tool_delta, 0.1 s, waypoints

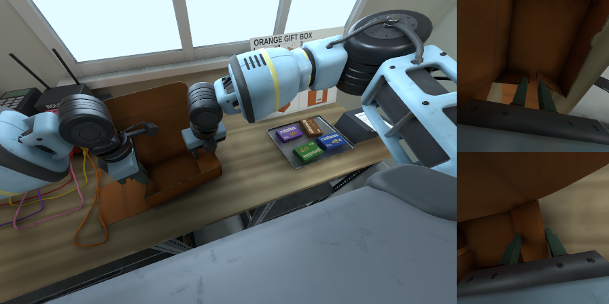R -79 402 304, -14 98 15, 88 5 47, 49. L -243 387 206, 1 100 2, 48 1 -87, 21. Base. Head -18 53. Camera 451, 0 80 60, 100 0 0

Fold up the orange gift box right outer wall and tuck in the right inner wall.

R501500503500500500499 L498501513498499501502 B500500500 E505499
